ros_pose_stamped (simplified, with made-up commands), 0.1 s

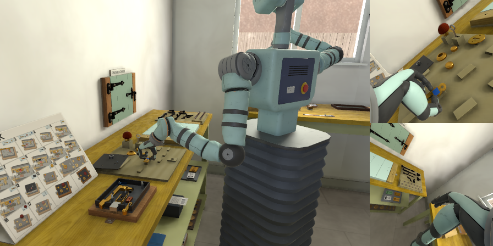R 366 -425 415, 0 0 -100, 100 0 0, 81, tips 13 -10 103, 18 89 104, 3 90 105. L 300 443 14, 10 -10 -99, -74 -67 -1, 7, tips 15 -24 91, 15 -52 92, 5 -36 56. Base. Camera -632 953 478, 77 -59 -27, -60 -80 2
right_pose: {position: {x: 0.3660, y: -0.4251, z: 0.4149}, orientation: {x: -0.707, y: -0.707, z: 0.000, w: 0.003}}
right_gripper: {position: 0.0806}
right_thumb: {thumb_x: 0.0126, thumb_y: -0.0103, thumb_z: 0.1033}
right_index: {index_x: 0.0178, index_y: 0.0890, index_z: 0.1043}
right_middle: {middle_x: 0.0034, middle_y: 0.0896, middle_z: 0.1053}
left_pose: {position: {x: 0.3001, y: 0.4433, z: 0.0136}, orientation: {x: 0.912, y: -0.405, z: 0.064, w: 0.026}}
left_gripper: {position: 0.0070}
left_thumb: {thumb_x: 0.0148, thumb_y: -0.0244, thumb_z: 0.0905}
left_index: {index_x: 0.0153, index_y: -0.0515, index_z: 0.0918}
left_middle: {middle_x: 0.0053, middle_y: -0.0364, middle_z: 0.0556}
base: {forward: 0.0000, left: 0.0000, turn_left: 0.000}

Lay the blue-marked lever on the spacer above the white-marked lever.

right_pose: {position: {x: 0.3658, y: -0.4250, z: 0.4151}, orientation: {x: -0.707, y: -0.707, z: 0.000, w: 0.003}}
left_pose: {position: {x: 0.2823, y: 0.4599, z: 0.0329}, orientation: {x: 0.911, y: -0.406, z: 0.064, w: 0.026}}
left_gripper: {position: 0.0000}
left_thumb: {thumb_x: 0.0148, thumb_y: -0.0284, thumb_z: 0.0894}
left_index: {index_x: 0.0156, index_y: -0.0474, index_z: 0.0901}
left_middle: {middle_x: 0.0052, middle_y: -0.0369, middle_z: 0.0548}
base: {forward: 0.0001, left: -0.0001, turn_left: 0.000}
